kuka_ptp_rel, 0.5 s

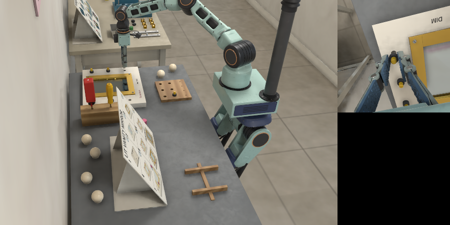R joints 66 66 48 61 -46 70 -23, 494 -451 80, 0 0 -100, -1 100 0, 20. Torso joints 374. Base. Camera 681 1396 1109, -19 -78 -59, -98 21 3

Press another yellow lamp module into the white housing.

PTP_REL {A1 -0.43, A2 1.54, A3 -0.99, A4 -0.01, A5 -0.44, A6 -1.74, A7 0.20}
GRIP(0.0)
